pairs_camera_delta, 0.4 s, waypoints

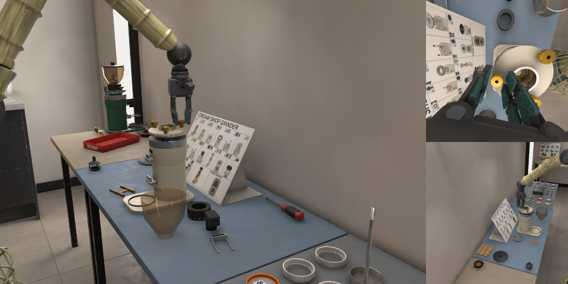R -115 -84 1403, 1 96 26, -96 8 -27, 31. Base. Camera 594, -1 -96 -27

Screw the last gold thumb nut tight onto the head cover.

position x=+1 y=+0 z=+0 rotation rx=-0.3 ry=-38.1 rz=-10.3 | base forward=+0 left=+0 turn_left=+0.0
